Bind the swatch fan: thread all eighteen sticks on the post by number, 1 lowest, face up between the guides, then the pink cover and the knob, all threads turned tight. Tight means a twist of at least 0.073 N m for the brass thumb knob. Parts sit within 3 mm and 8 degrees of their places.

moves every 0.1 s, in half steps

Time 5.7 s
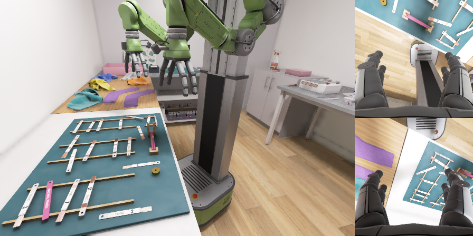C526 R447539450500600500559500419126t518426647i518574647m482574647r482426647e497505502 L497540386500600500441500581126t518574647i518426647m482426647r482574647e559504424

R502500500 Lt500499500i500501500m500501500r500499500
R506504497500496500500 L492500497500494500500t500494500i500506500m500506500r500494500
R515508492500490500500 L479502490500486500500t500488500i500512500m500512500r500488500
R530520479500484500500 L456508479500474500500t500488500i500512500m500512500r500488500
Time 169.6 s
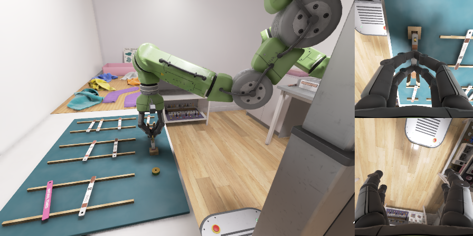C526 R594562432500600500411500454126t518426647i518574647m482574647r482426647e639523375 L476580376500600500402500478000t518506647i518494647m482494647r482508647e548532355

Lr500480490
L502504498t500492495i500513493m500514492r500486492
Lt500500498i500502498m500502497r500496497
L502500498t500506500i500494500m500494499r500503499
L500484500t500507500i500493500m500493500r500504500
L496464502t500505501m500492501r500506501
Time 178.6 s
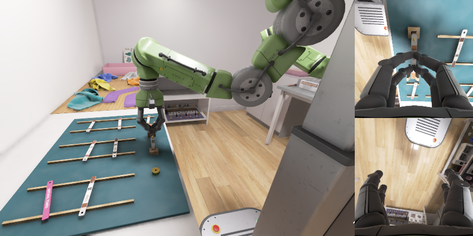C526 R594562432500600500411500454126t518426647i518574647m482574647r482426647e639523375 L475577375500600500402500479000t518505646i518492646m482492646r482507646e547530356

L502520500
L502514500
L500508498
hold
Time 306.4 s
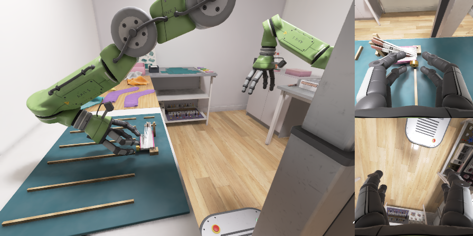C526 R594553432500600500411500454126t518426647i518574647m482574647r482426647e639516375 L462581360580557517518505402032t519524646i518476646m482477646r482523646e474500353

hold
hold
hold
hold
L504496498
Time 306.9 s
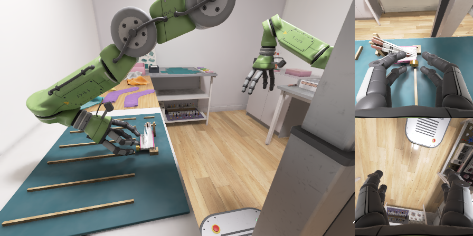C526 R594553432500600500411500454126t518426647i518574647m482574647r482426647e639516375 L462581360580557517518505402032t519524646i518476646m482477646r482523646e474500353

hold
hold
L504498500
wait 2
L506502499
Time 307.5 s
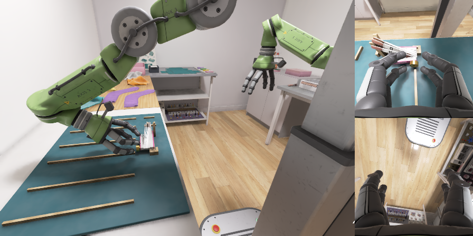C526 R594553432500600500411500454126t518426647i518574647m482574647r482426647e639516375 L462581360580557517518505402032t519524646i518476646m482477646r482523646e475500353

L510506499
L514508501
L514506501
L514506501
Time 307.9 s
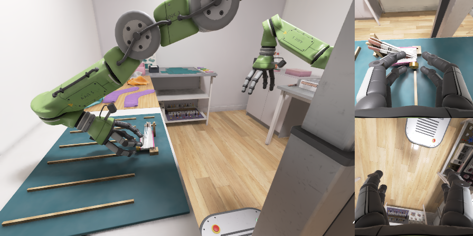C526 R594553432500600500411500454126t518426647i518574647m482574647r482426647e639516375 L464583361580557517518505402032t519524646i518476646m482477646r482523646e477501354

L512504501
L510502499
L508500499
hold
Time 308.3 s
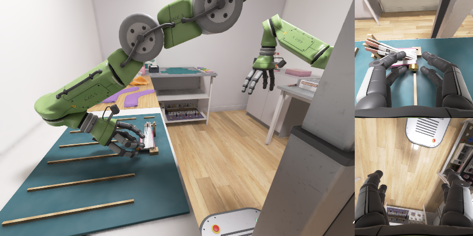C526 R594553432500600500411500454126t518426647i518574647m482574647r482426647e639516375 L466584361580557517518505402032t519524646i518476646m482477646r482523646e478502354

L504498500
hold
hold
hold
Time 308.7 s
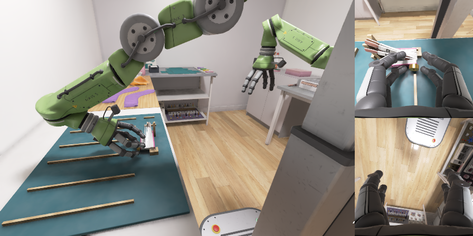C526 R594553432500600500411500454126t518426647i518574647m482574647r482426647e639516375 L466584361580557517518505402032t519524646i518476646m482477646r482523646e478502354

hold
hold
hold
hold
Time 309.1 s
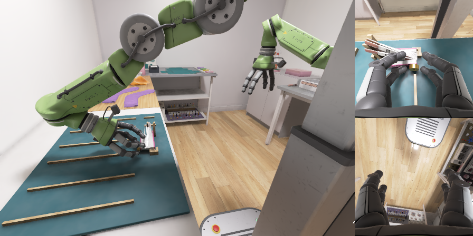C526 R594553432500600500411500454126t518426647i518574647m482574647r482426647e639516375 L466584361580557517518505402032t519524646i518476646m482477646r482523646e478502354

Lt500495500i500504500m500504500r500496500
L502498498
Li500504500m500504500
Lt500495500i500504500m500504500r500496500
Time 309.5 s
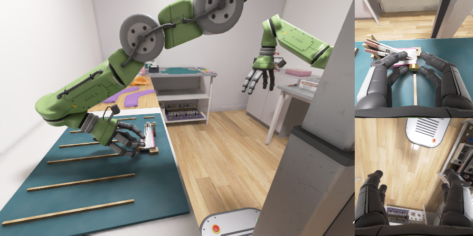C526 R594553432500600500411500454126t518426647i518574647m482574647r482426647e639516375 L466584361580557517518505402024t519519646i518479646m482480646r482520646e478502354

Li500504500m500504500r500496500
Lt500496500i500504500m500504500
Lt500495500i500504500m500499500r500501500
Li500504500m500499500
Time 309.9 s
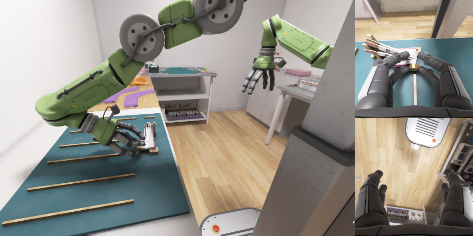C526 R594553432500600500411500454126t518426647i518574647m482574647r482426647e639516375 L466584361580557517518505402015t519514646i518483646m482482647r482519646e478502354

Lt500496500i500504500r500501500
Lt500495500i500504500
Li500504500
Lt500495500i500504500
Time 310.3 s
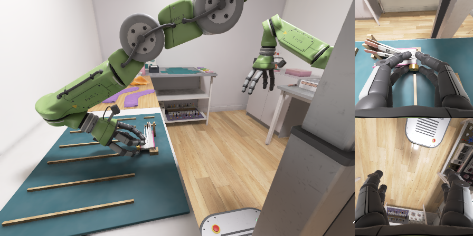C526 R594553432500600500411500454126t518426647i518574647m482574647r482426647e639516375 L466584361580557517518505402005t519509646i518488646m482481647r482520646e478502354

Lt500495500i500504500
Li500504500
Lt500498500i500504500
Li500505500
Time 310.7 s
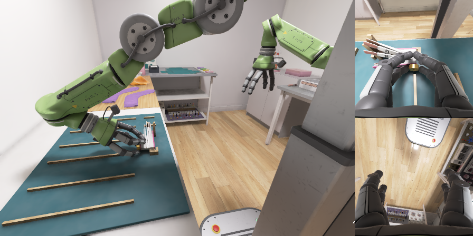C526 R594553432500600500411500454126t518426647i518574647m482574647r482426647e639516375 L466584361580557517518505402000t519505647i518491647m482481647r482520646e478502354

Lt500497499i500503499m500503499r500497499
Lt500495498i500505497m500506498r500495498
Lt500499499i500504499m500504500r500496500
Lt500498499i500505499m500502500r500498500
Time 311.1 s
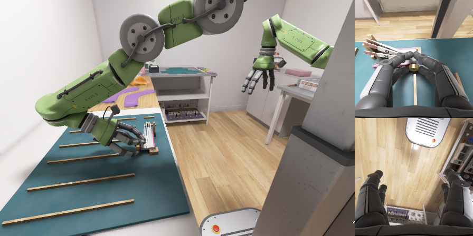C526 R594553432500600500411500454126t518426647i518574647m482574647r482426647e639516375 L466584361580557517518505402000t519504647i518492647m482483646r482518646e478502354

Lt500496498i500507498m500504499r500496499
hold
hold
Li500506497
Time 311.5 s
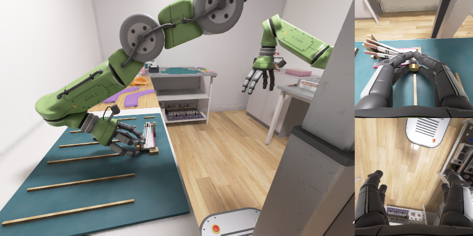C526 R594553432500600500411500454126t518426647i518574647m482574647r482426647e639516375 L466584361580557517518505402000t519505647i518493647m482483646r482518646e478502354

L502498498500500502500
L504496498500500504500
L504494500497500508500t500496499e528508503
L504490500497500512500t500497499i500505498
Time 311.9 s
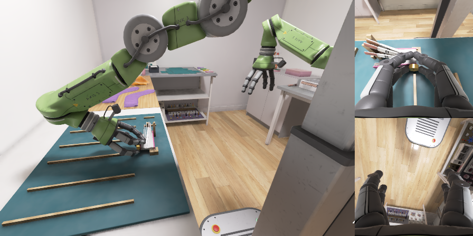C526 R594553432500600500411500454126t518426647i518574647m482574647r482426647e639516375 L466583361578560517518504402000t519505647i518493647m482483646r482518646e482503354

L506488501498500516500t500497498
L508488501498498518500
L510488501496498520500
L510488501496498522500
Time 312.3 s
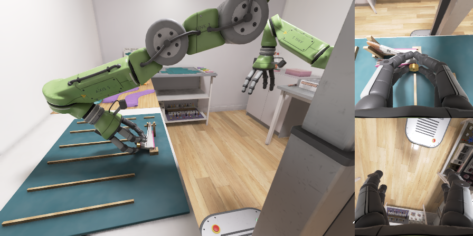C526 R594553432500600500411500454126t518426647i518574647m482574647r482426647e639516375 L467581361569570516518504402000t519505646i518493647m482483646r482518646e494505355

L510486501498500522500
L510486501498500522500e558504504
Re500500500 L510488501496498522500e556498504
L510490501496498522500
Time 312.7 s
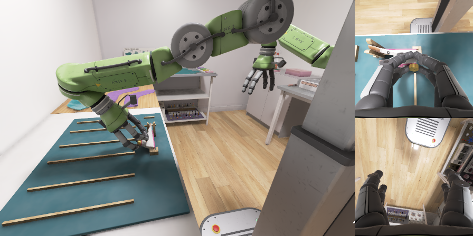C526 R594553432500600500411500454126t518426647i518574647m482574647r482426647e639515375 L469579361556582514518505402000t519505646i518493647m482483646r482518646e507506356

L512490501496500522500t500497499i500504498
L512490501496500522500
L510492501496500518500
L508494499499498512500
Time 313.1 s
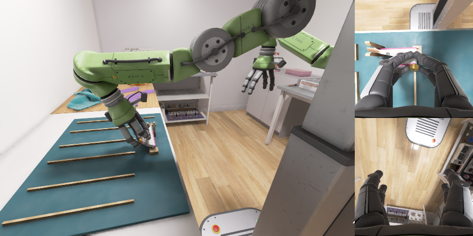C526 R594553432500600500411500454126t518426647i518574647m482574647r482426647e638516375 L470578362542590511518504402000t519505646i518492647m482483646r482518646e519508357

L506496499499498506500t500498498
L504498498500500502500
hold
L500498500
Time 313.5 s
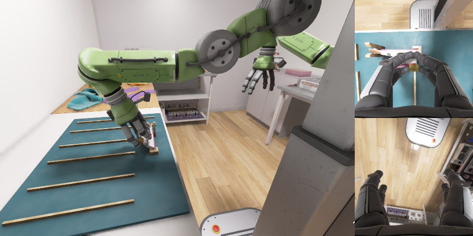C526 R594553432500600500411500454126t518426647i518574647m482574647r482426647e639516375 L471577362540591511518504402000t519506646i518493646m482483646r482518646e522509357

hold
hold
hold
L500500500
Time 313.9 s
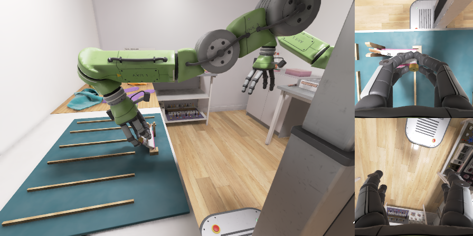C526 R594553432500600500411500454126t518426647i518574647m482574647r482426647e639516375 L471577362540591511518504402000t519506646i518493646m482483646r482518646e522509357

hold
hold
L502500498
hold
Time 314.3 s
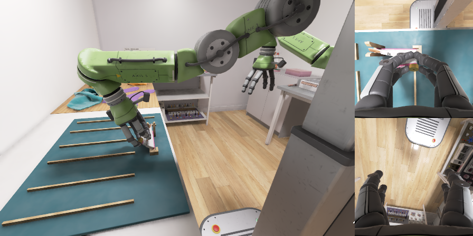C526 R594553432500600500411500454126t518426647i518574647m482574647r482426647e639516375 L470577362540591511518504402000t519506646i518493646m482483646r482518646e521509357

hold
hold
hold
hold
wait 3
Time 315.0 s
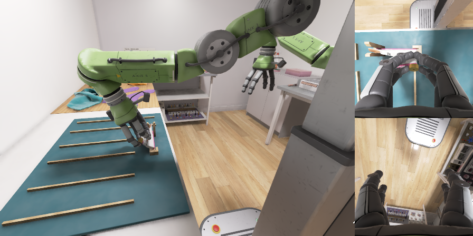C526 R594553432500600500411500454126t518426647i518574647m482574647r482426647e639516375 L470577362540591511518504402000t519506646i518493646m482483646r482518646e521509357

hold
hold
hold
hold
hold
Li500503498
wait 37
L504496500500500504500
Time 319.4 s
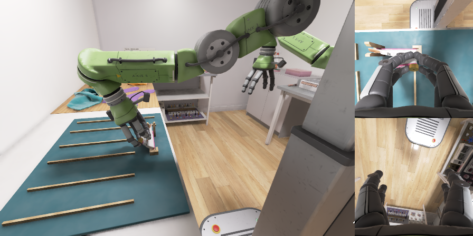C526 R594553432500600500411500454126t518426647i518574647m482574647r482426647e639516375 L470577362540591511518504402000t519506646i518493646m482483646r482518646e521509357

L506496501499500508500
L508494499501502514500
L512494499500504516500
L514494499500504520500
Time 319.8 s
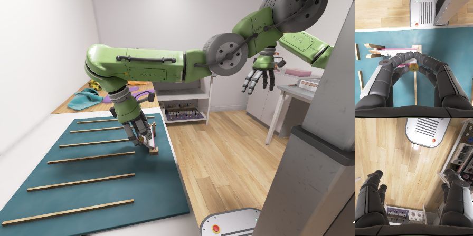C526 R594553432500600500411500454126t518426647i518574647m482574647r482426647e639516375 L471577362532594510516506401000t519506646i518493646m482483646r482518646e528511357

L514494501500504522500
L516494502499504524500
L516494502499504524500
L516496500500504522500
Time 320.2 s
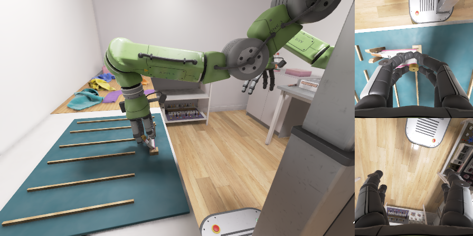C526 R594553432500600500411500454126t518426647i518574647m482574647r482426647e639516375 L474576362515598509512507401000t519506646i518493646m482483646r482518646e542513358

L514498499500504522500
L514498501498506522500
L516498502498506524500
L516498500498504524500
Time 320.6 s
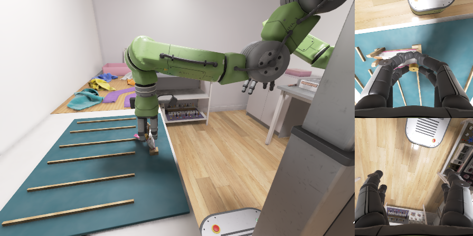C526 R594553432500600500411500454126t518426647i518574647m482574647r482426647e639516375 L476575362498600508507508401000t519506646i518493646m482483646r482518646e555514358

L516498500498504522500e559510498
L514500501498506522500
L514500501498506522500
L514500501498506522500
